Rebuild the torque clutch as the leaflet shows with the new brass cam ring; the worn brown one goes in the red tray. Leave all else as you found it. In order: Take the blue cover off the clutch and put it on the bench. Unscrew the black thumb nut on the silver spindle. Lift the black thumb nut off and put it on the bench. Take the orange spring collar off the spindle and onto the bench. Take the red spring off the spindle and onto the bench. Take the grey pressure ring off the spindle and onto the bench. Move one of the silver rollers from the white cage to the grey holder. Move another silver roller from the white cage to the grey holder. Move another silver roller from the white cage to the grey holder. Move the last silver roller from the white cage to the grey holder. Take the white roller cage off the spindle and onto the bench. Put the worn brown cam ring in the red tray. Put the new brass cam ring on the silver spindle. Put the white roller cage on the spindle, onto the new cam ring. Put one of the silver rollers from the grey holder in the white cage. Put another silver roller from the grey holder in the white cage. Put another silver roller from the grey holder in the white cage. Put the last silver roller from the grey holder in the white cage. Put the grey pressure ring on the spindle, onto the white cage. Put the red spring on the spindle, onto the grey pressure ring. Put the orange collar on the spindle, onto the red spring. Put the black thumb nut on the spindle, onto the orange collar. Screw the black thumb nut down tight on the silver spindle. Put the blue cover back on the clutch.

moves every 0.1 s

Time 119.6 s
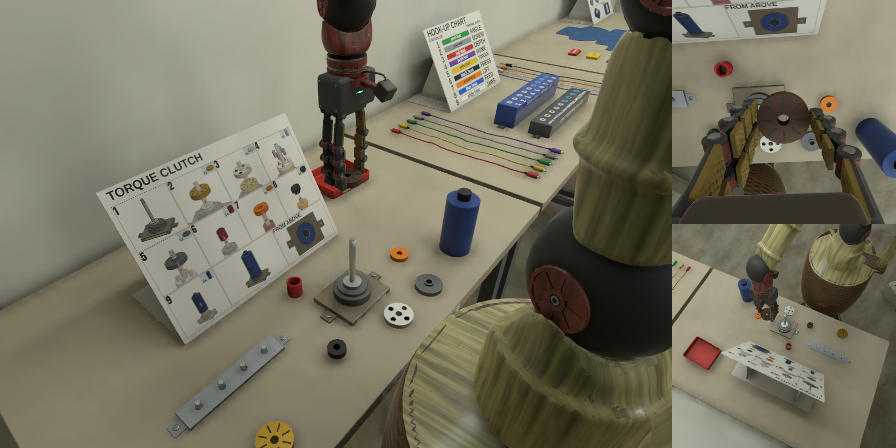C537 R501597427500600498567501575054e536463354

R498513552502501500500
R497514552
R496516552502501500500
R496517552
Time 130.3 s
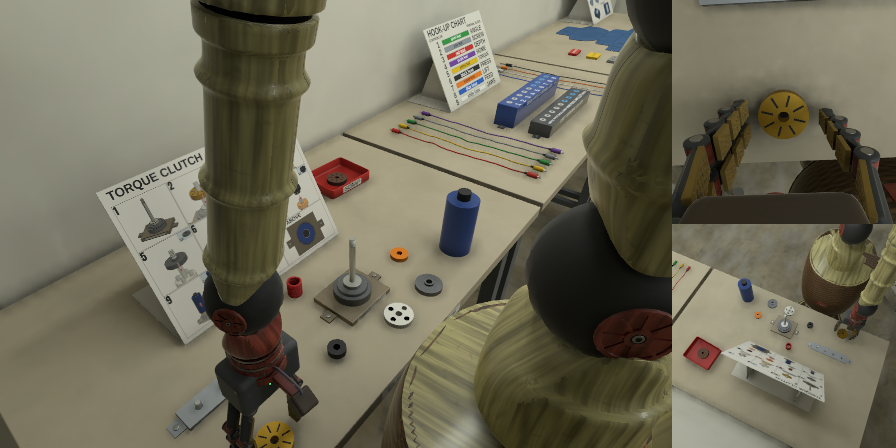C537 R474649330500600500565500576074e502479325

R502506500
R501502500
hold
hold
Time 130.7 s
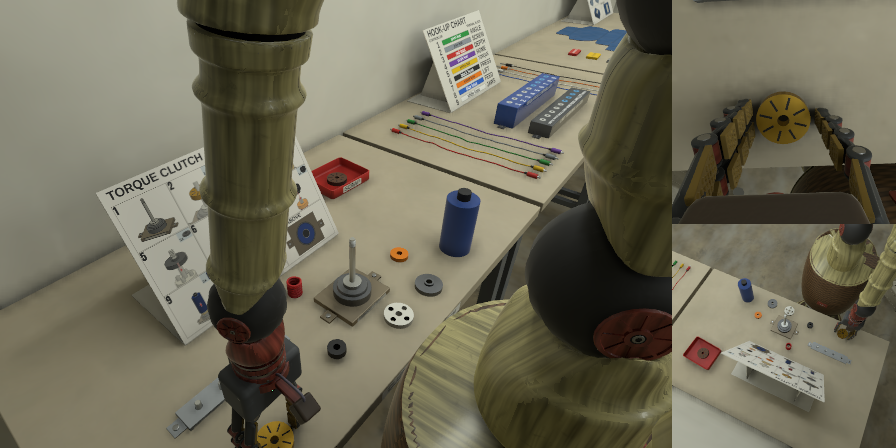C537 R474651330500600500565500576062e501481325

R501498500500500500484
hold
hold
hold
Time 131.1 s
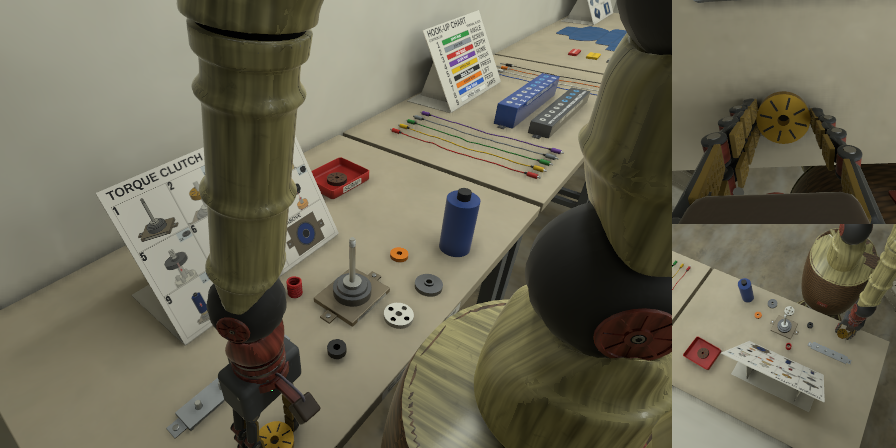C537 R474651330500600500565500576055e501481325

hold
hold
hold
hold
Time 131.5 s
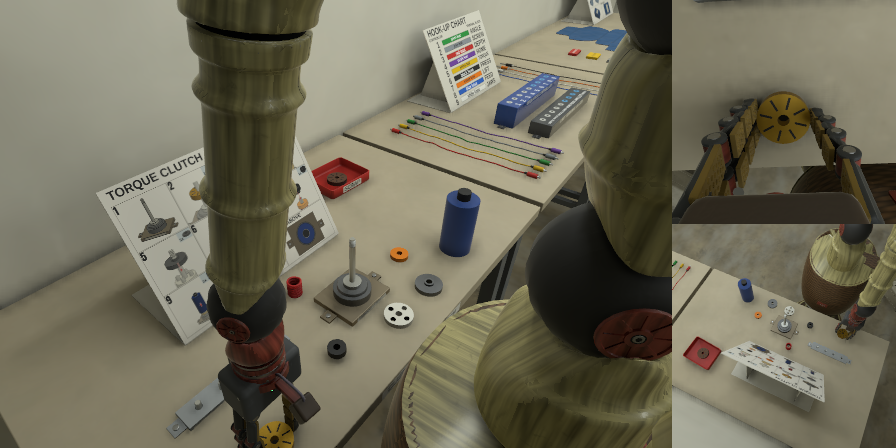C537 R474651330500600500565500576054e501481325

R501492501
R502484503
R506473512500499500500
R511465522500498500500
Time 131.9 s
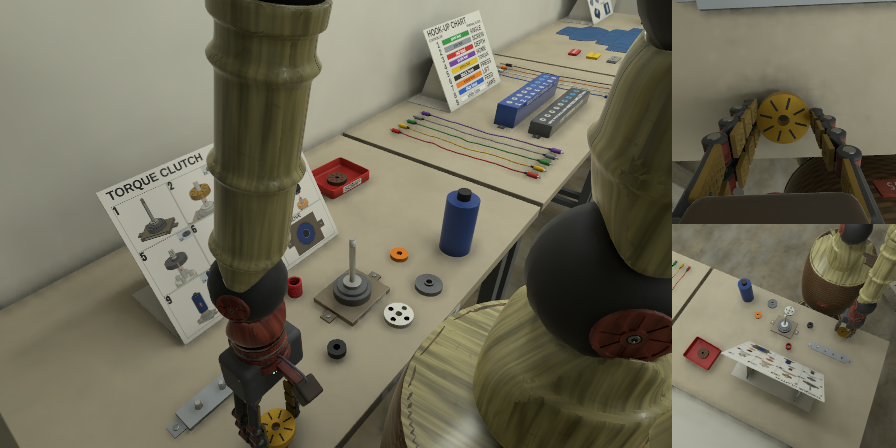C537 R475643333500600500564500577054e506476325

R515463534500496500500
R518466541501495499500
R519469545501495499500
R519470545501495499500
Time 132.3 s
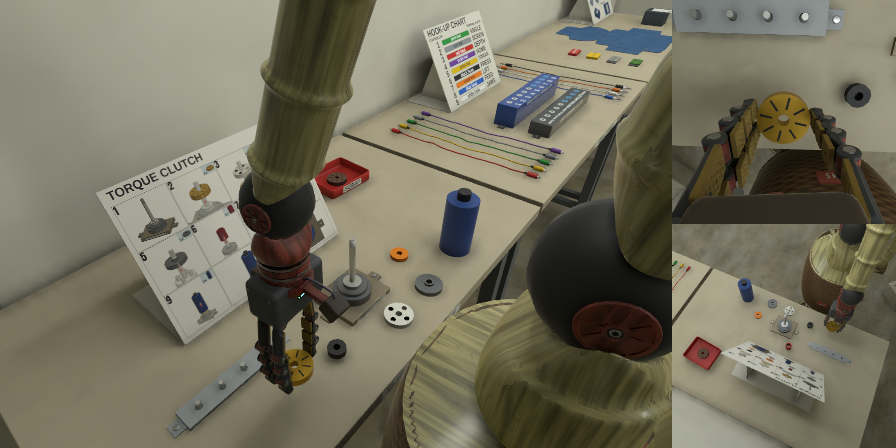C537 R482630350499600499559501581054e521467330

R520472546501495499500
R521473547502495499500
R521474548502495499500
R521474548501494499500
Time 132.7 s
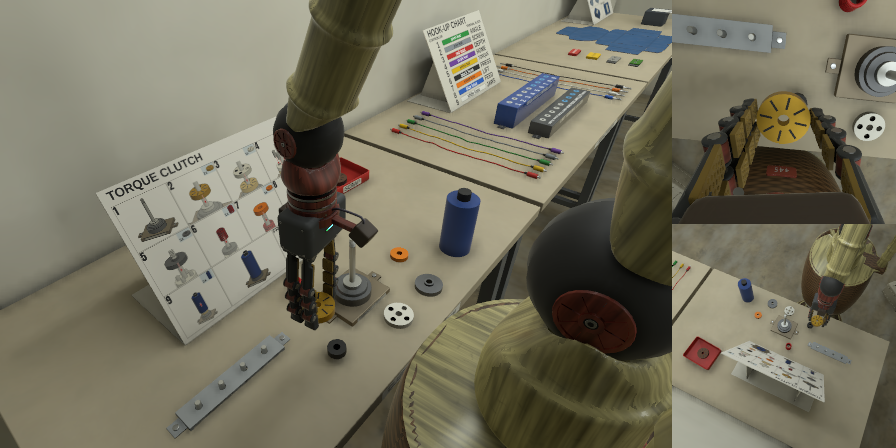C537 R490619369499600499553501585054e532462333

R521475549501494499500
R521477549501495499500
R522480549501495499500
R521482549501495499500
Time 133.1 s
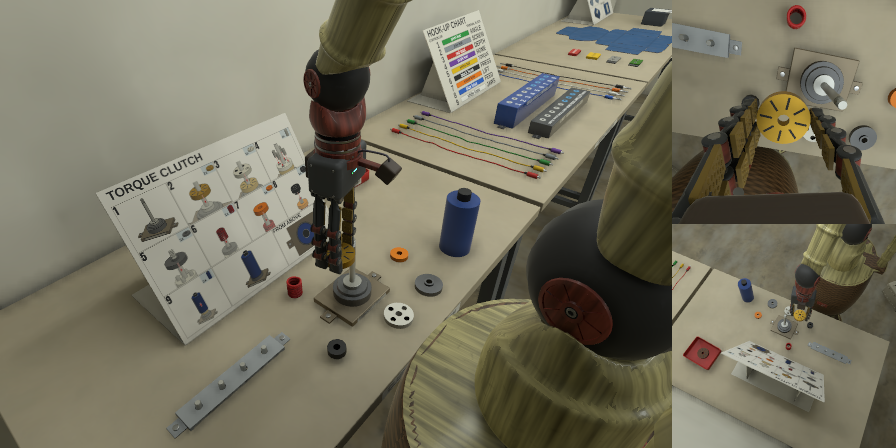C537 R499611389499600499545501589054e538460337

R519489543502495499500
R515497535502496499500
R510504521501497499500
R504508510501498500500
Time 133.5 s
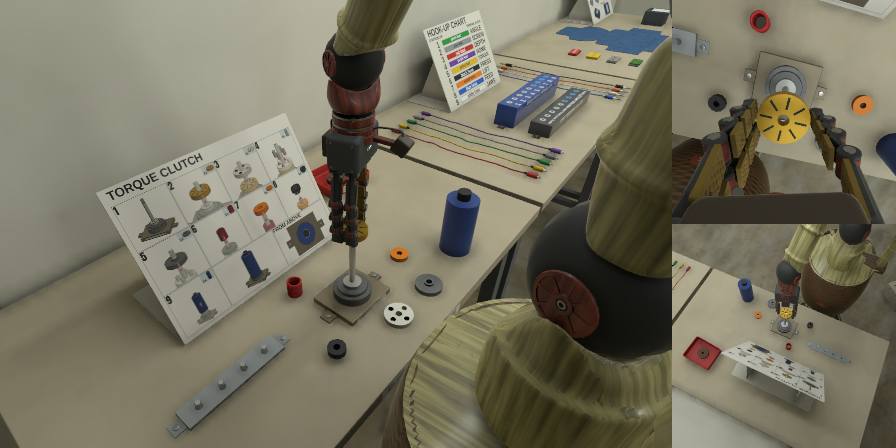C537 R504611402500600499541501591054e538462343

R502506502
hold
hold
hold
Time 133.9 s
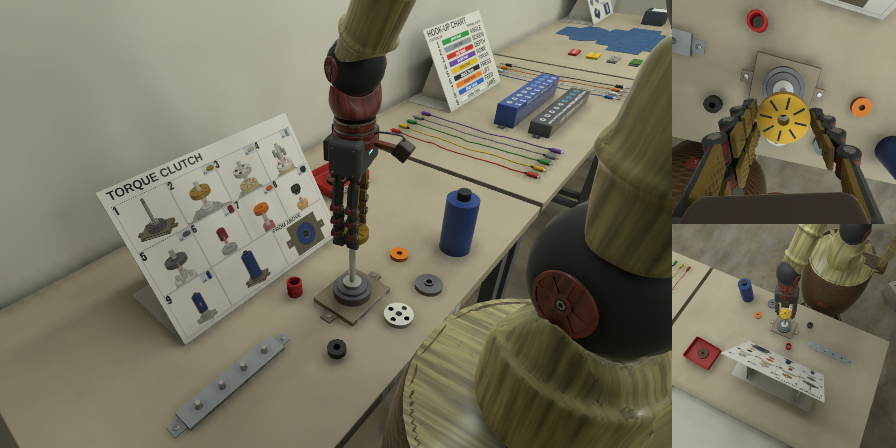C537 R504612402500600500540500592054e537462344

R500499500
R500500500
R500501499
R500502499
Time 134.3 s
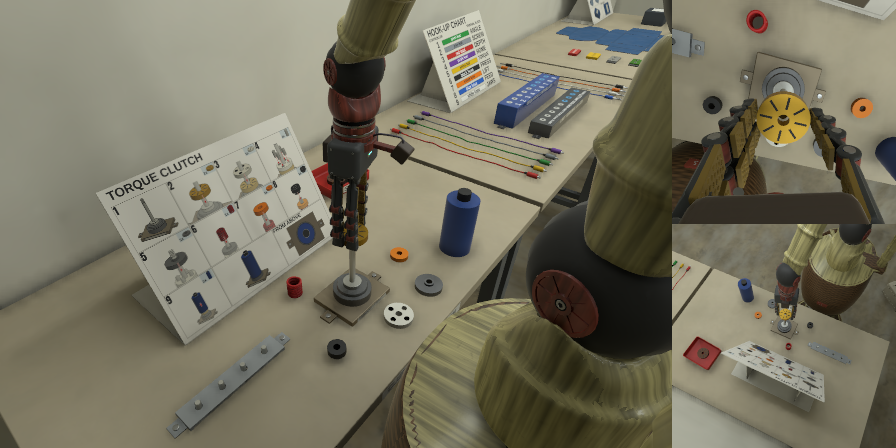C537 R504613402500600500540500592054e537463345

R501503499
R501503500
R501501499
R501499499
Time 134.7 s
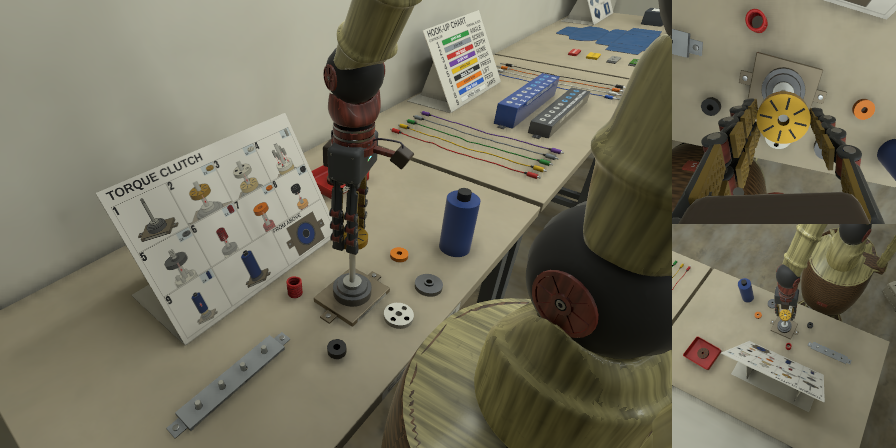C537 R504615402500600500540500592054e536463346

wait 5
R500497499
hold
hold
hold
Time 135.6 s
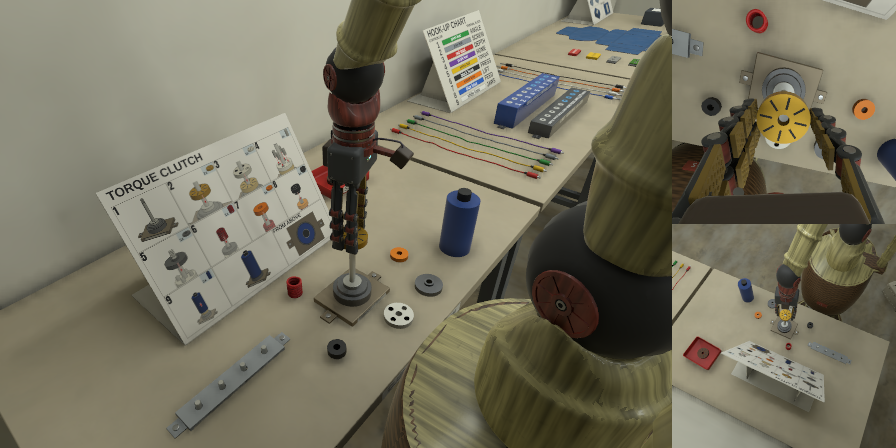C537 R504615402500600500540500592054e536463346

R501504499
R501512499
R501523499
R500531500
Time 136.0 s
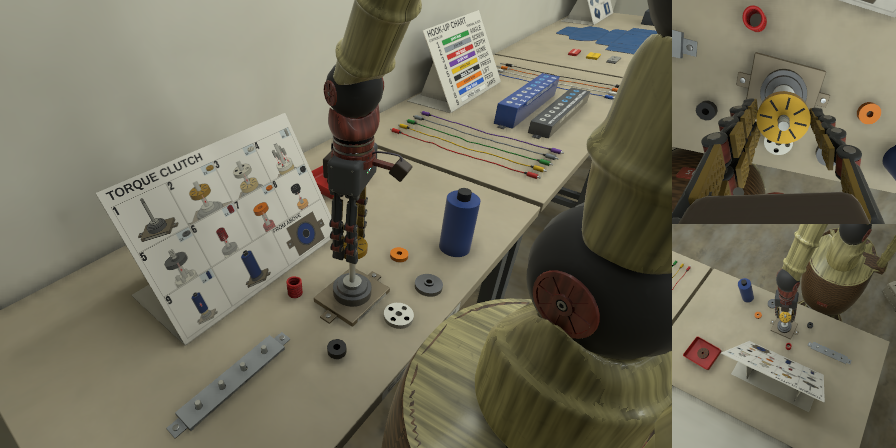C537 R504622402500600500540500592054e534466350

R501536499
R501535499
R501528499
R501520499500500500506
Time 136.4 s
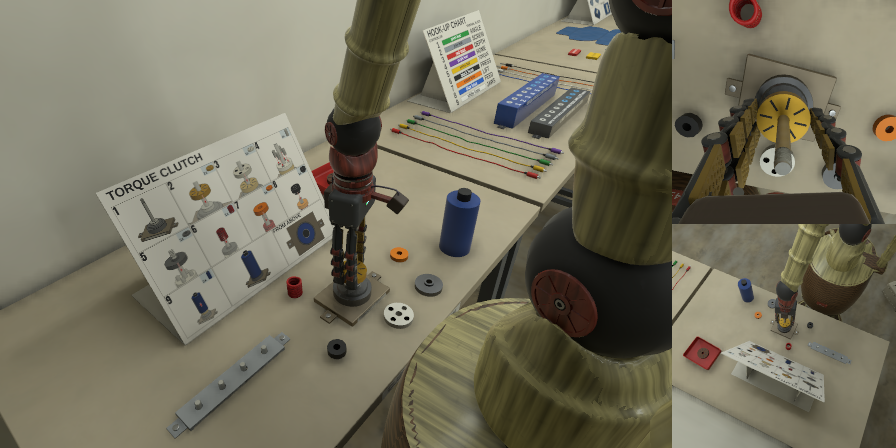C537 R504636402500600500540500592054e529474360

R501512499
R501507499501500500514
R501502499501500500510
hold
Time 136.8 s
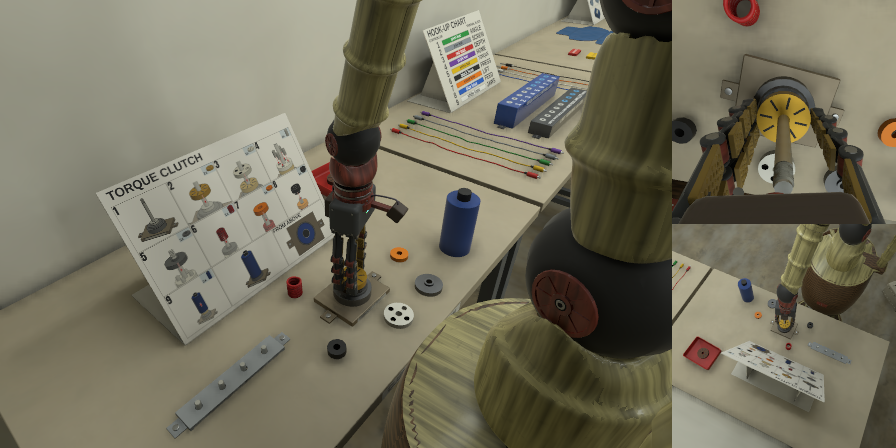C537 R504639402500600500540500591059e527476362

hold
hold
hold
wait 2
R500493499
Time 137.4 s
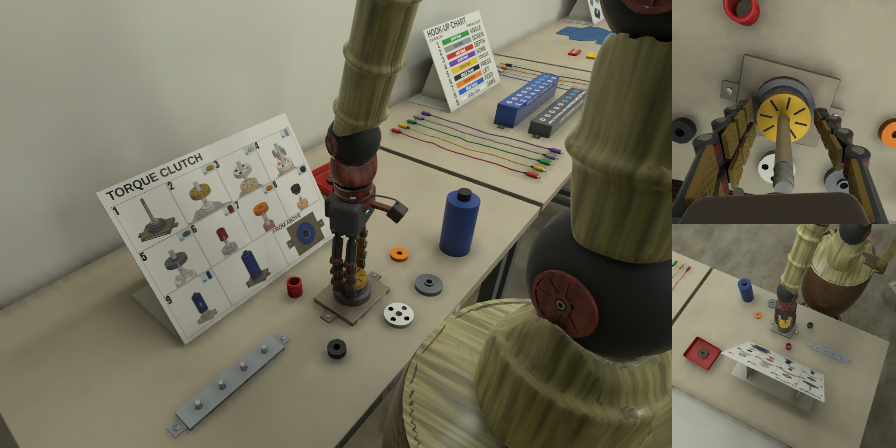C537 R504639402500600500540500591064e527477363

R501486499
R503480498500502500500
R507478495500504500510
R514485491500507500500
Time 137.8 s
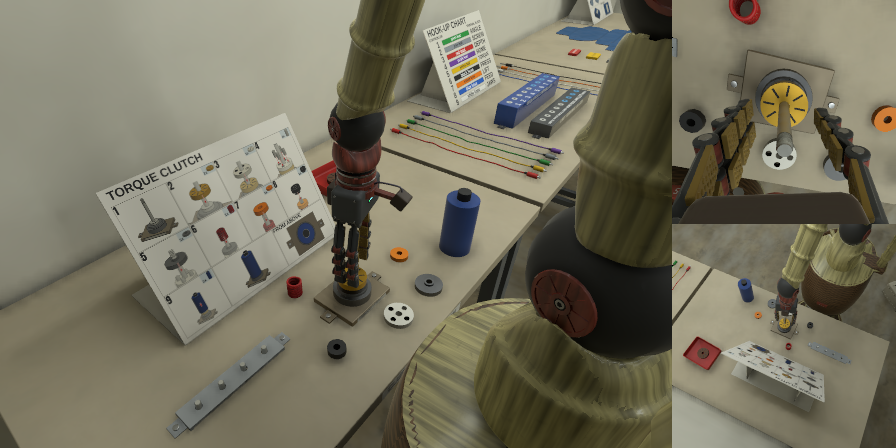C537 R505632401500600501544499590064e530472358

R521496486500509500500
R530508481499510500500
R534515479500510500500
R534520478500510500500
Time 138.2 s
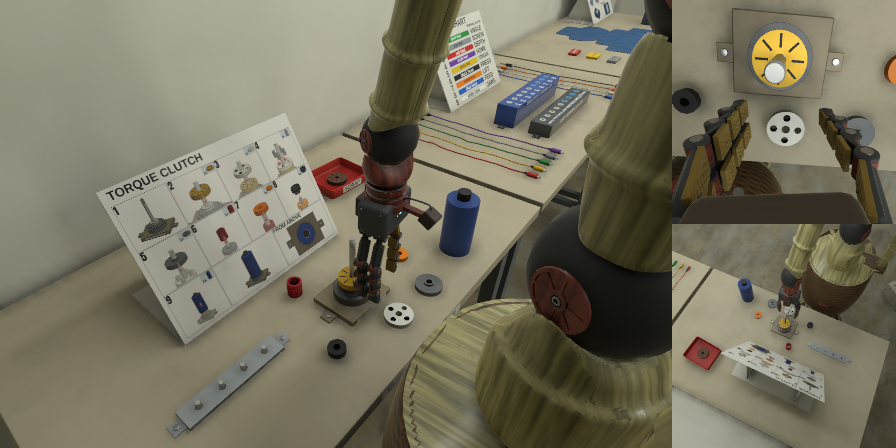C537 R518636393500600500557500582074e535471355

R530522480500509500500
R520518487500508499500
R510512493500506499500
R504505497
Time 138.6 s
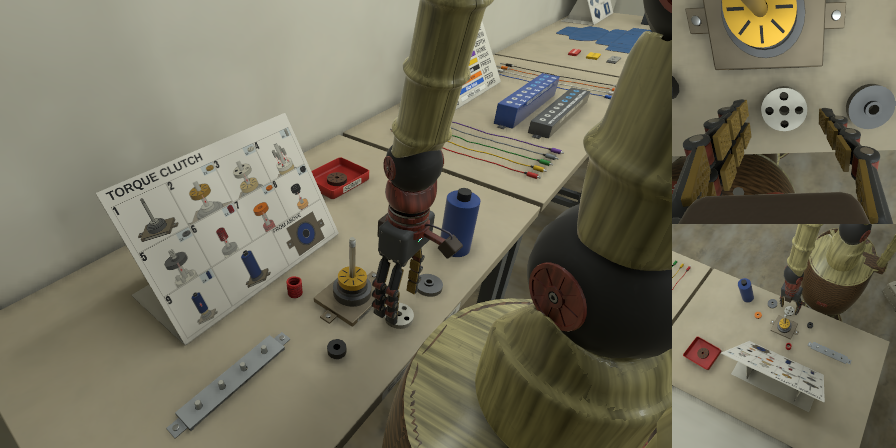C537 R525643389500600500565500576074e537475359

hold
hold
hold
R500504499
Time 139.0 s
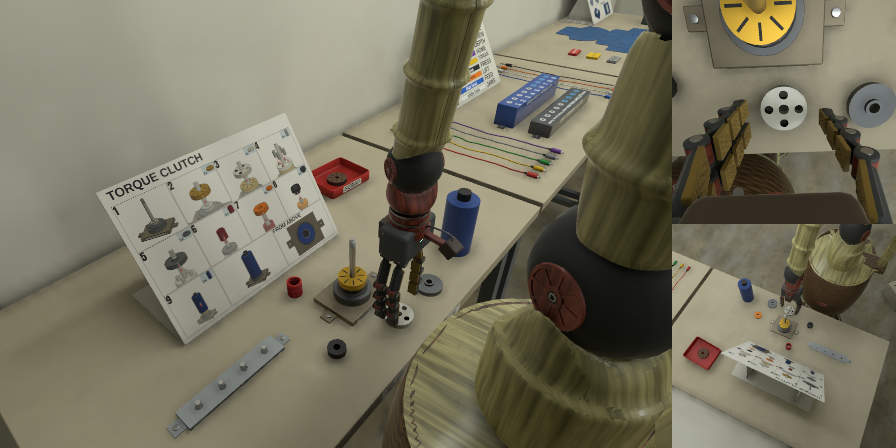C537 R525644389500600500565500576074e537475360

R500509499
R501513499
R501512500500500500487
R501510499
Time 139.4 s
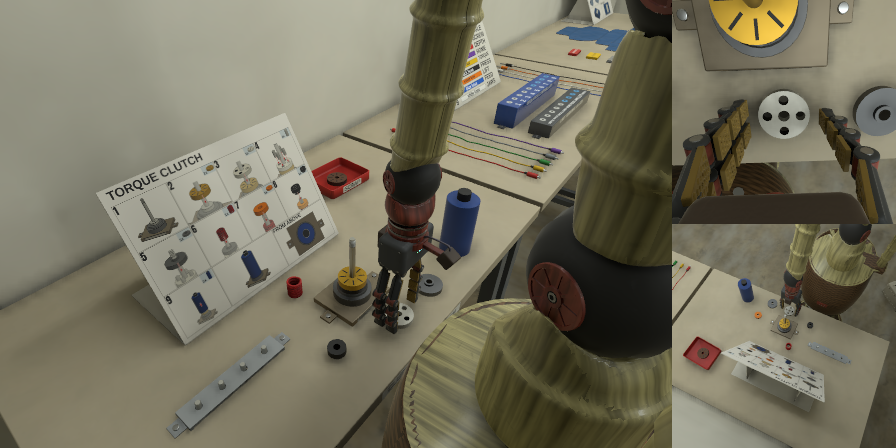C537 R525649389500600500565500576074e535479364

R501506499
hold
hold
hold
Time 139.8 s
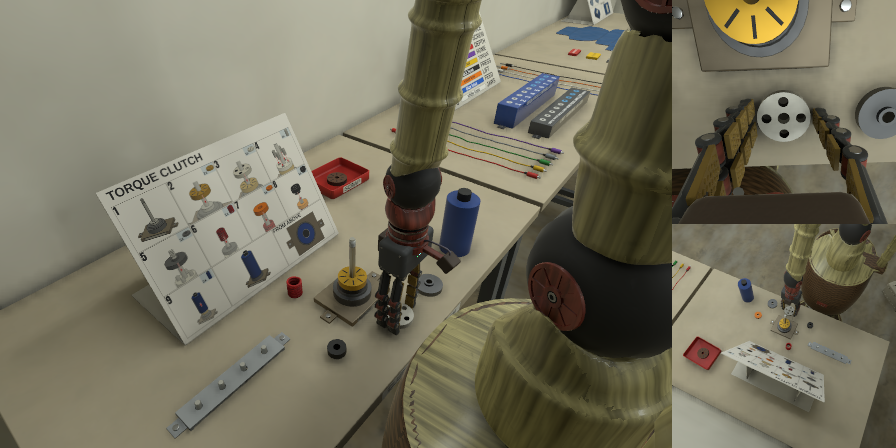C537 R525651389500600500565500576061e535480365

R500499500500500500485
hold
hold
hold
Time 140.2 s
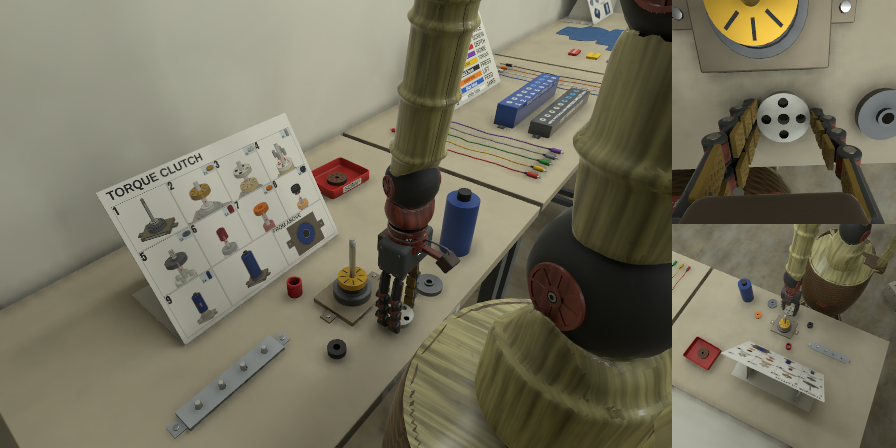C537 R525651389500600500565500576054e535480366

hold
hold
hold
hold
R500491499
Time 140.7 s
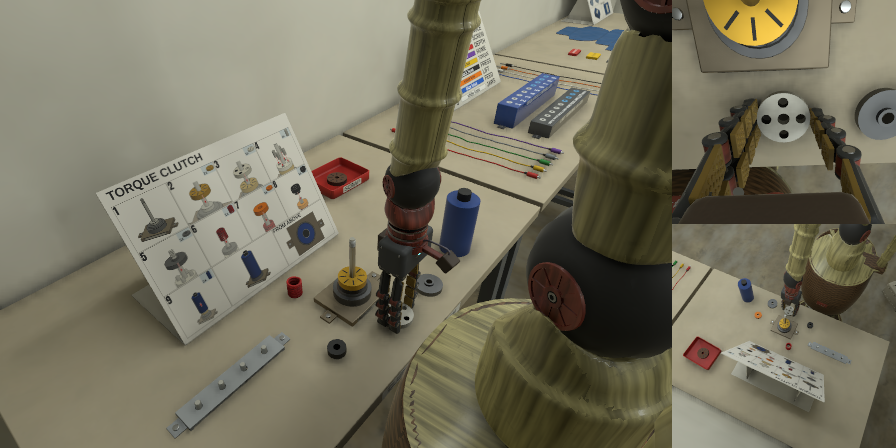C537 R525651389500600500565500576054e535480366

R500482499
R500467499
R500454499
R499445501
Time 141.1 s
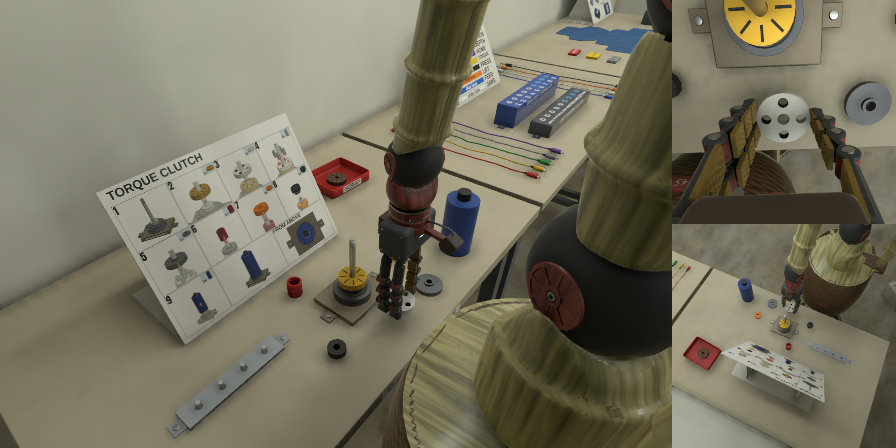C537 R525638389500600500565500576054e539471355

R496443502
R491445506
R485450509
R477460515499499500500
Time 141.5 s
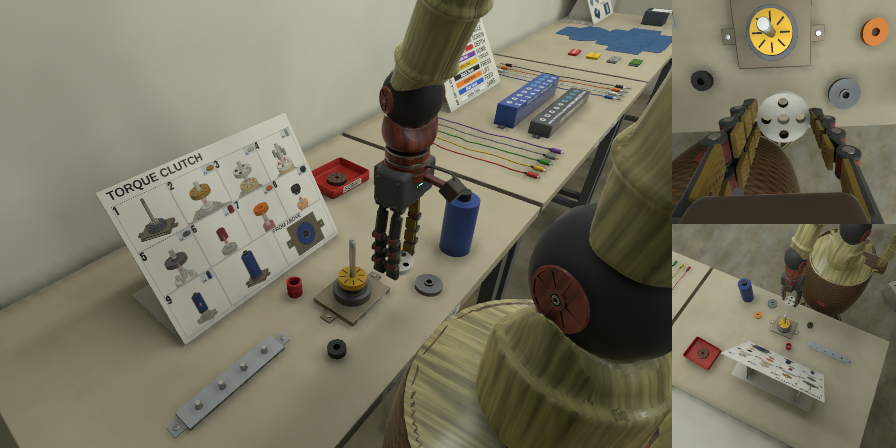C537 R522616391500600500565499576054e544460338

R471471519
R466486522
R464498523
R473507516
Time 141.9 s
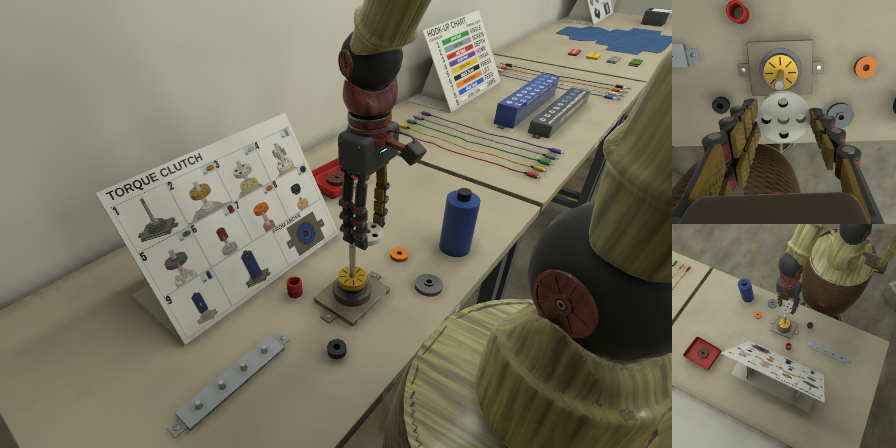C537 R508609400501600499564500577054e540460341

R485509509
R496506503
hold
hold
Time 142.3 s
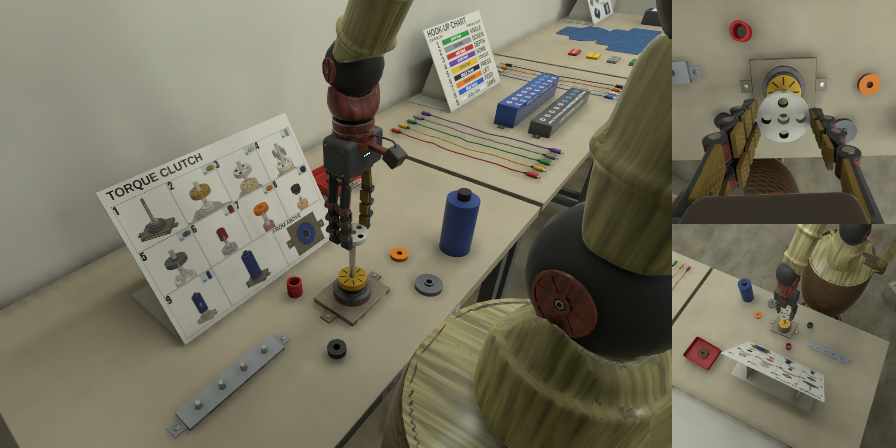C537 R504612402500600500564500577054e537462345

R500498499
hold
hold
R501500500
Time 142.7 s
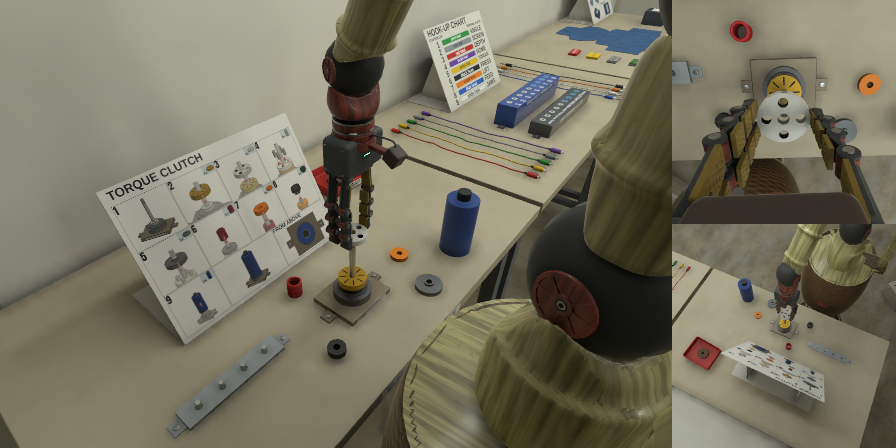C537 R504612402500600500564500577054e537462345

R501501500
R500502499
R500503499
R501504499
